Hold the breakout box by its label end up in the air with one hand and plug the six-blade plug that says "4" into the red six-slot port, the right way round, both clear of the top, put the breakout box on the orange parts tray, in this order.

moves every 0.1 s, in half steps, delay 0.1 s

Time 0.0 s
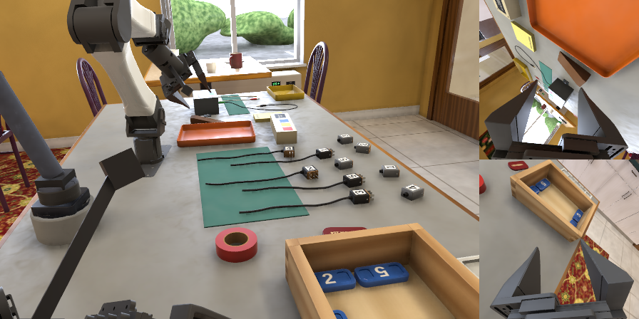C522 R495556304575560526563444446075 L467559524543567560414552504075

hold
R500498502498496500500 L511496491498502502500
R499494508494488500500 L529488476496502506500
R497490512490480501500 L549482451489504511500
R495486518484472501500 L566474428483506517500
R494484524480466501500 L577480413477508521500
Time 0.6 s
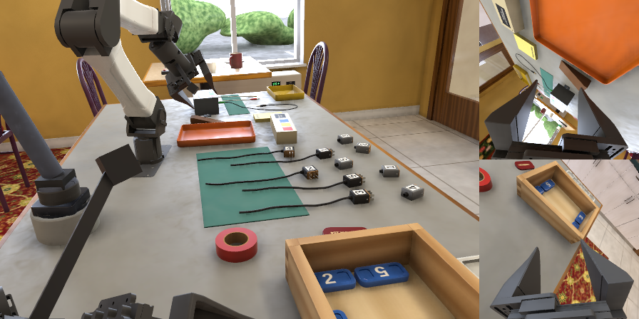C522 R495556306573562530567443454075 L473558518542572555412548504075

R492486529480462503500 L582494407473508524500
R492488529480462503500 L582506405472506526500
R492490527480462503500 L580510403474506526500
R492490527478462501500 L578510403476508526500
R492490527478462501500 L578516403475510524500
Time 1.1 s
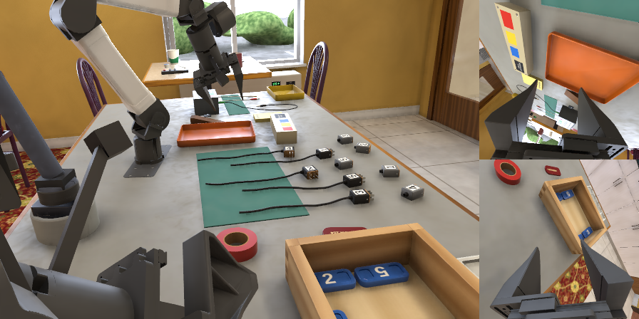C522 R493553312562568539577439483075 L492558496529589536405531501075

R492490525478464501500 L578524407475510524500
R492492525478464503500 L580530405473510524500
R492494527478462501500 L580536407473508524500
R492494529478462501500 L578540405473508524500
R492494527480464501500 L572546409475508524500
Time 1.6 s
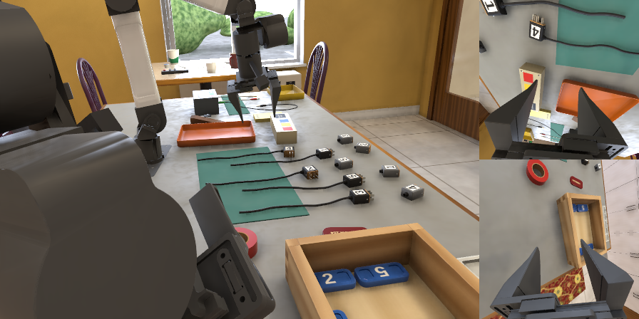C522 R491551319550575544578439516075 L511565475514598516401514503075

R491492523480466503500 L569548413477508523500
R493494518484470503500 L558542428481506519500
R495496514486478501500 L543530445485504515500
R497498508492486501500 L522516467491502511500
L511508481
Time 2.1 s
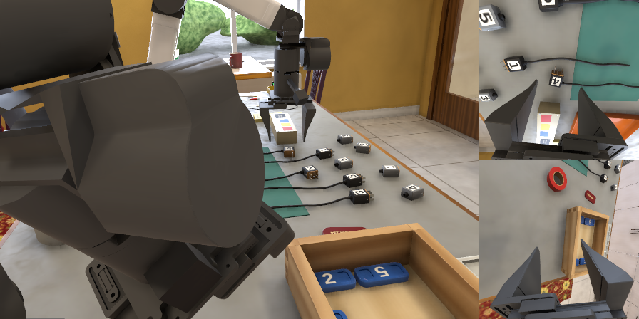C522 R489551323539580545572443539075 L525574459501600501400501507075

hold
L502502494498500502500
L500502494498500502460
L498512498498502502500
L492528506496506502500
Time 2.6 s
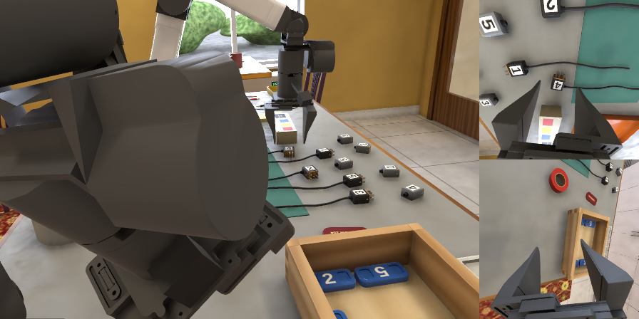C522 R489550324538581545572443541075 L526575458500600500400500507053

L490538507496508502500
L490540505
L494534500498502502500
L496524498
L496516500
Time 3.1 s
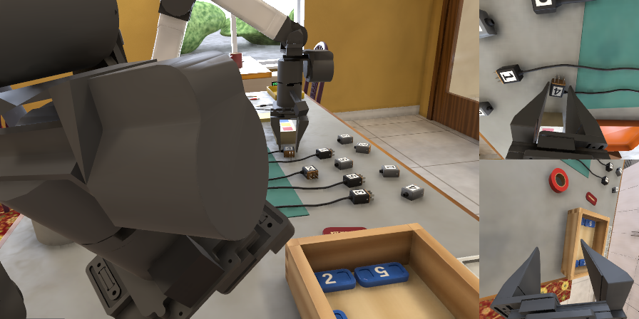C522 R489550324538581545572443541075 L525581459501600499401501511035

L498512500
hold
hold
L496508498498500502465
hold
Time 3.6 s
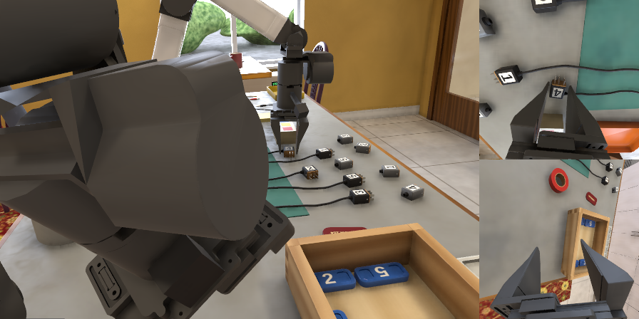C522 R489550324538581545572443541075 L525581459501600500401501511033

hold
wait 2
R498500502494494500500 L498496496498502500500
R497500508492488501500 L499474492498504498500
R495500518488480501500 L493448486500508498500
R494502526484470501500 L483426481500514496500
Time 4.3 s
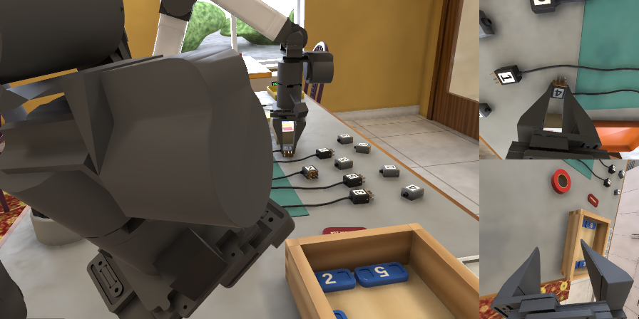C522 R489551325536582545570445545075 L524580459499600499401499512024

R492502531480464501500 L466426470500522494500
R490502531478464501500 L441446460498532496500
R488502531478464501500 L427470451498538500500
R486504533478462501500 L414486445500542502500
R486506535478462501500 L414490445500542502500
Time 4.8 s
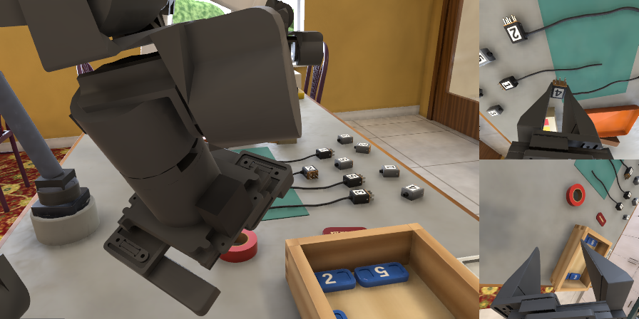C522 R486552332524588540555453569075 L514569450500600499405501532024

R488508535478462501500 L415490447500544502500
R488508533478462499500 L417490451500542500500
R490508533478462499500 L417492453500542500500
R488504535478462501500 L417496453500542500500
R490502535478462501500 L419500455500542502500
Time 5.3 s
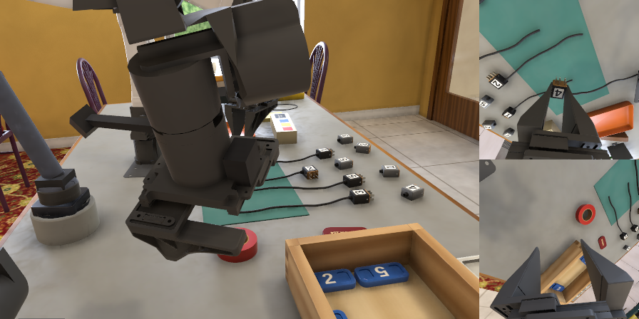C522 R483554341513594531532466589075 L496567438500600499421501561024

R490500535480462501500 L419500455500542502500
R490500535480462501500 L421498455500542500500
R490502533478462501500 L423498455500542500500
R492504533478462499500 L423502455502542500500
R492504533478462499500 L425506457502540500500
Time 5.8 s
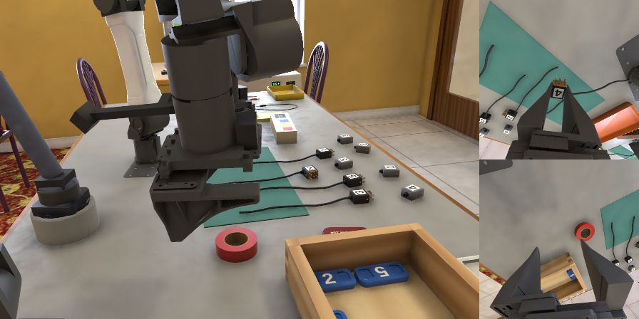C522 R481555349504598518504482598075 L479567425500600498445501583024

R492502533480462501500 L425510455502540500500
R492500535480464501500 L433522458500536500500
R494500532480466501500 L446540463500530500500
R494500526482470501500 L462548476502522500500
R495500518488478501500 L477544489504512502500
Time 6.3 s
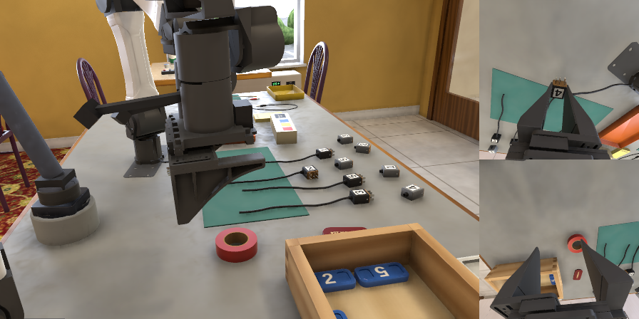C522 R479555357501600503477497597075 L465572415500600498471502596024

R499500510492486501500 L488530497
hold
R502500504
hold
hold
L500514504504498500500
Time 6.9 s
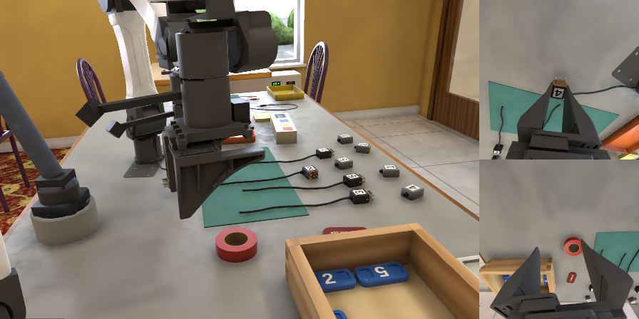C522 R478556358500600500471500596075 L463576414499600499474501597024

L503528508506496502500
L503536508
L501536508
L502530506
L502524506
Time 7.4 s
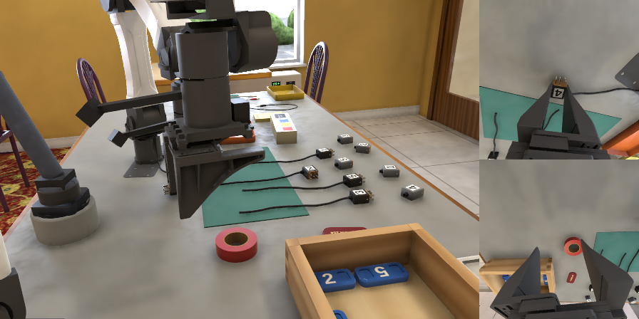C522 R478556358500600500471500596075 L463580415498600501473499596024

L502522506
hold
hold
L502522506504498498512
hold
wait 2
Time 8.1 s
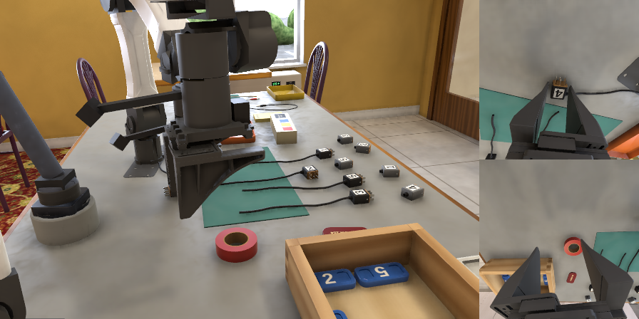C522 R478556358500600500471500596075 L463582415498600501473498596036

R502498502 L502510502500500498500
R503498510500498498500 L506492500498500498500
R501498518 L512470497496498496500
R496498528500500498500 L516446501494496496500
R492500539 L523428511492494497500
